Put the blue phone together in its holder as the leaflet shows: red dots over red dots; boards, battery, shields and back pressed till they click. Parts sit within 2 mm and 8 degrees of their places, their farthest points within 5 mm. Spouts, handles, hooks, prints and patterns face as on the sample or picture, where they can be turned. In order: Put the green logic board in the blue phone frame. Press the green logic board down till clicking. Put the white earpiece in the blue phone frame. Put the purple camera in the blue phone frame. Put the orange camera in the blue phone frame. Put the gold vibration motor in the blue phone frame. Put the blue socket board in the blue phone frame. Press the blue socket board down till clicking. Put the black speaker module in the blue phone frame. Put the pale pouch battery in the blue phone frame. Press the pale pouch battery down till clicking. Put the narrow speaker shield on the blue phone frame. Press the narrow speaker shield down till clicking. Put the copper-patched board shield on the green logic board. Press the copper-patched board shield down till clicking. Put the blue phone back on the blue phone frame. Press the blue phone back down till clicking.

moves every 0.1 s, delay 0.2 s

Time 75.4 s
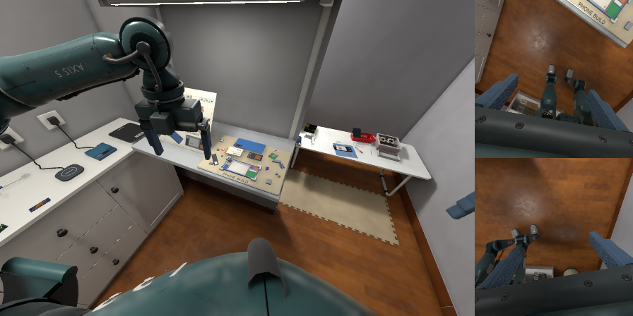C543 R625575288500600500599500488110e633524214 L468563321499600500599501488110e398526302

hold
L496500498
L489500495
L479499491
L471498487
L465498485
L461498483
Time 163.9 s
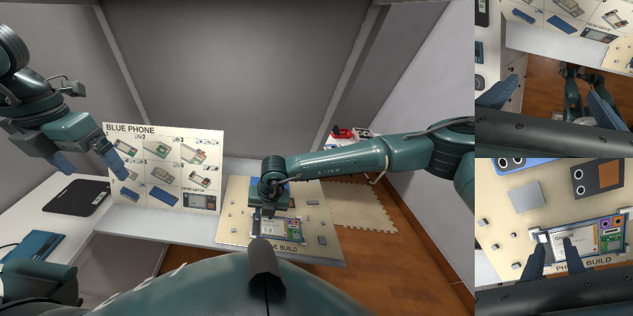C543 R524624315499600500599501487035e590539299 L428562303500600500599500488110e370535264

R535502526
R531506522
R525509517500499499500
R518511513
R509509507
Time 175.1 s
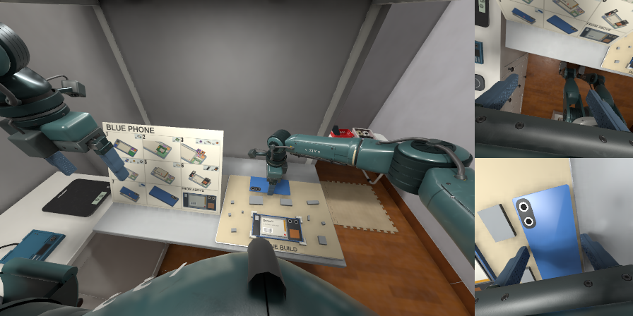C543 R533629350499600500513500599083e584551300 L428562303500600500599500488110e370534264

hold
hold
hold
R500500500500500500489
hold
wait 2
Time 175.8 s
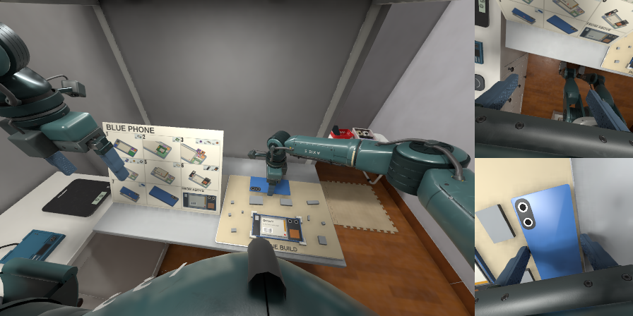C543 R533630350499600500513500599077e584551300 L428562303500600500599500488110e370534264

R500498500
R500495500
R500492500
R500489500
R500488498500496500500
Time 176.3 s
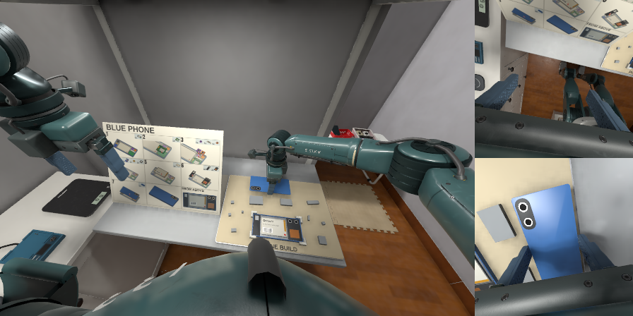C543 R533629350499600500513500599076e584551300 L428562303500600500599500488110e370534264

R500489495500489500500
R500491491500480500500
R500493486500471500500
R500494483500464500500
R500495480500459500500
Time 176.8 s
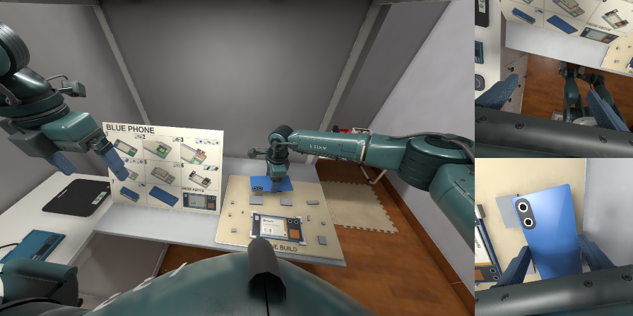C543 R533623347499600500492500600076e587548299 L428562303500600500599500488110e370534264

R500496479500456500500
R500497479500455500500
R500497479500455500500
R500498479500455499500
R500499479500455499500e508494496
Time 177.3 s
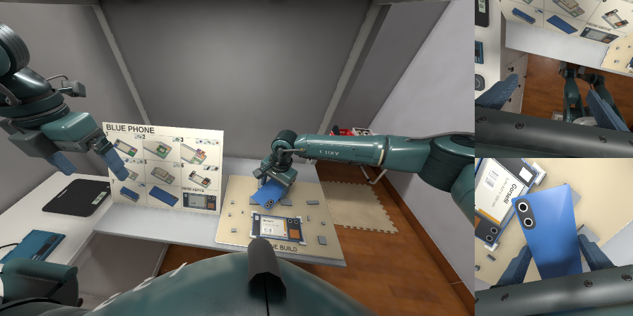C543 R533621337499600500424499565076e593545297 L428562303500600500599500488110e370534264

R500500479499455500500e506495497
R500500479499455500500e508494496
R500501479500456500500
R499501480500456500500
R500503479499455500500
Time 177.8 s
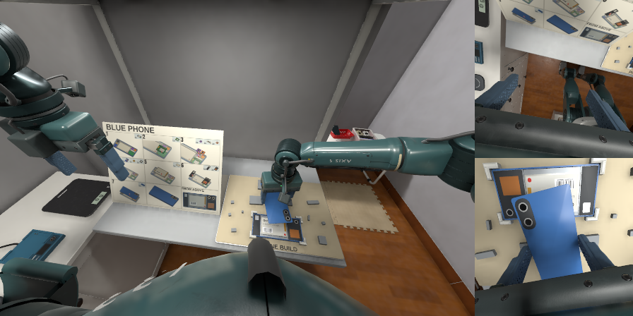C543 R533620325500600500401500487076e597542295 L428561303500600500599500488110e370534264

R500503479500455500500
R500504479500455500500
R500505480500457500500e503497498
R500506482499461500500e502497499
R500506485500467500500e502498499
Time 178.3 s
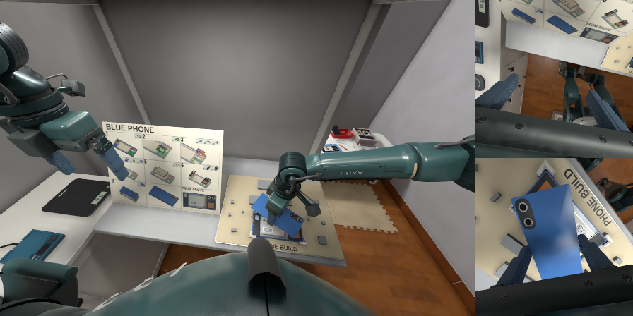C543 R533622314500600501443501418076e600542293 L428561303500600500599500488110e370534265

R500508489500475500500
R500508493500485500500
R500509497499493500500
R499508499
R500506500
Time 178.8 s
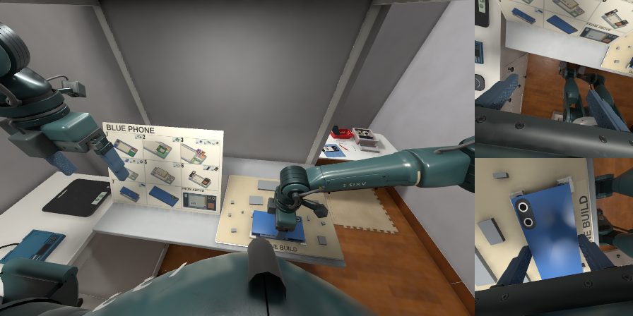C543 R533627308500600501487501401076e601542293 L428562303500600500599500488110e370535264

R500503500
hold
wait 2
R500501500
R500502500501500500500
R500502500
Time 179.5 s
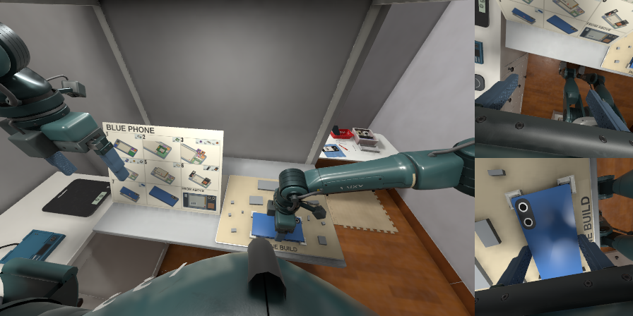C543 R533629308500600500487500401076e600544293 L428562303500600500599500488110e370534264

R500502500
R500503500
hold
hold
hold
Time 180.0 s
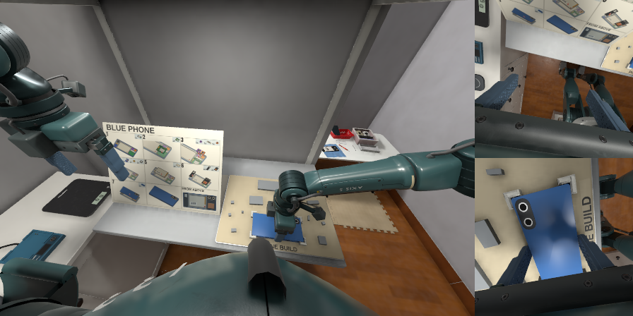C543 R533630308500600501487501401076e600544293 L428562303500600500599500488110e370535264

R500501500500500500510
hold
hold
hold
hold
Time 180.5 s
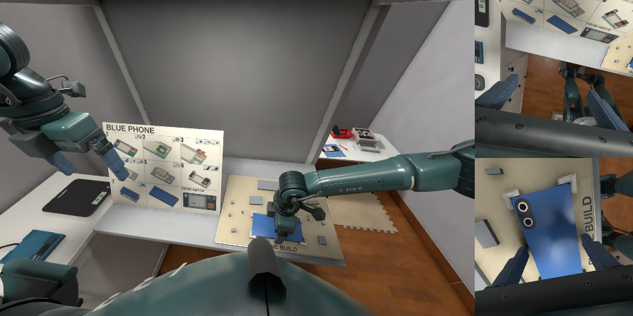C543 R533630308500600501487501401086e600545293 L428562303500600500599500488110e370534264

hold
R500497500
R500495500500500500492
hold
R500499500
hold
R500500500500500500472
hold
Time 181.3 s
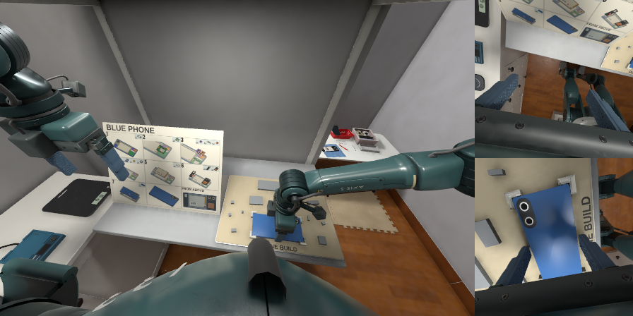C543 R533629308500600501487501401078e600544293 L428562303500600500599500488110e370534264

hold
hold
hold
R500502500
R500505500
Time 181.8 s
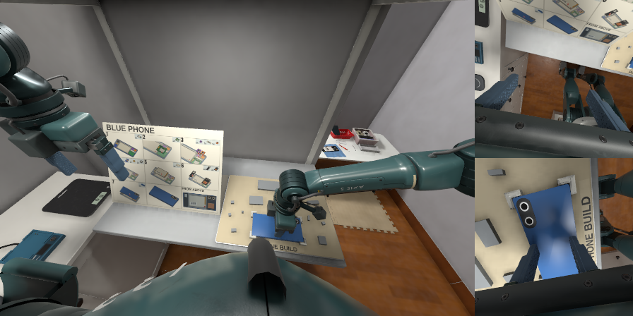C543 R533629308500600501487501401050e600544293 L428562303500600500599500488110e370534264

R500507500
R500508500
R500510500
R500511500
R500511500
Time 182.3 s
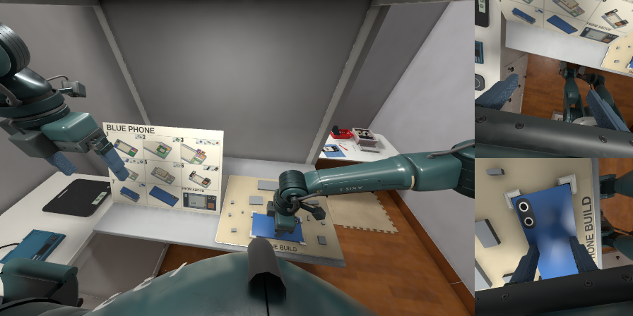C543 R533630308500600501487501401050e600545293 L428562303500600500599500488110e370535265

hold
hold
R500502500500500500500
R500494500500500500540
R503488499500500500540
R506483498501500500540
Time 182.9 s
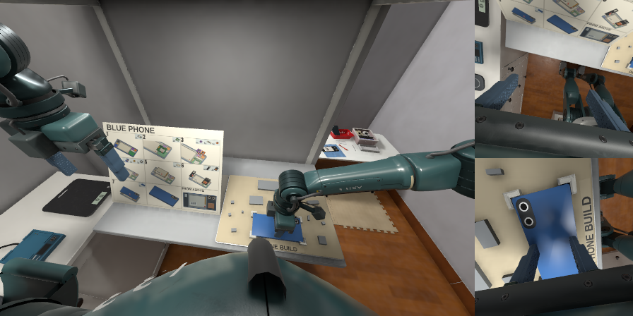C543 R533630308500600500487500401050e600545293 L428562303500600500599500488110e370534264

R509479497501500500540
R512474496500500500533
R515469495e516479487
R516466494e517476485
R515468495
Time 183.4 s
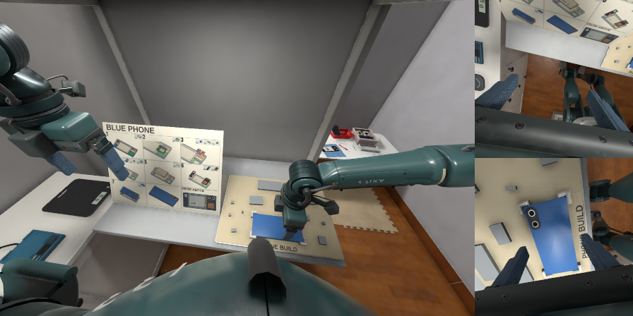C543 R538618306500600501487501401090e605539289 L428562303500600500599500488110e370534264

R513472496
R510478496
R507484497
R504492499
hold
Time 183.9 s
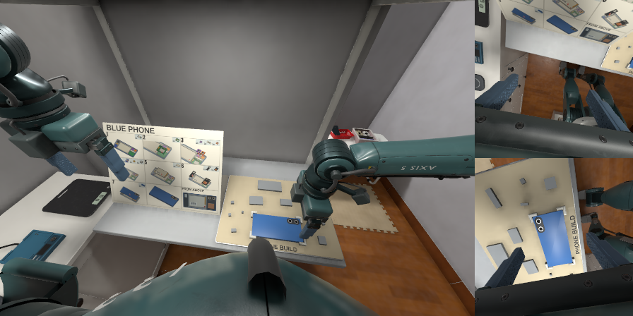C543 R544604304500600501487501401101e613530282 L428562303500600500599500488110e370535264

hold
hold
hold
hold
hold
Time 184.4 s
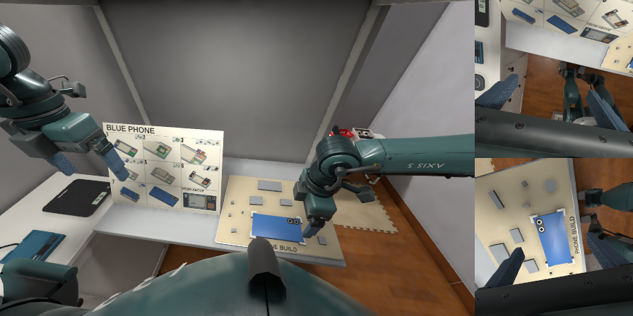C543 R545602304500600501487501401101e614529281 L428562303500600500599500488110e370535264

hold
hold
hold
hold
hold
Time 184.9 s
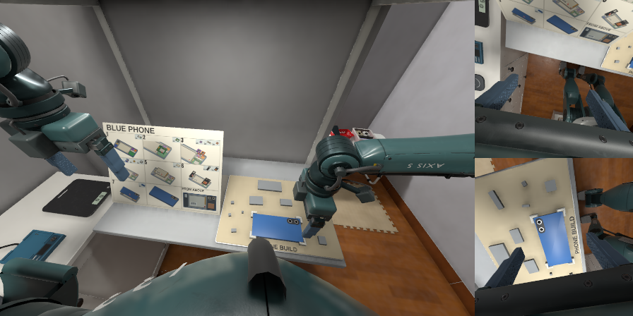C543 R545602304500600501487501401101e614529281 L428562303500600500599500488110e370535264

done
